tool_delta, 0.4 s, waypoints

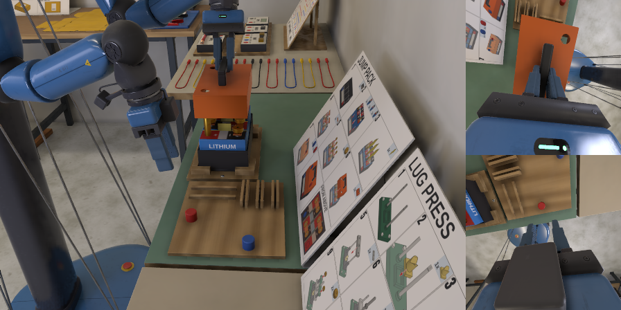R -140 412 695, 20 98 -2, -10 0 -100, 36. L -34 332 981, -4 91 -41, -100 0 9, 18. Base. Camera 570, -2 51 86, 100 4 0

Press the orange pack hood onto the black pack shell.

R500500500 L494500514500500500490 B500500500
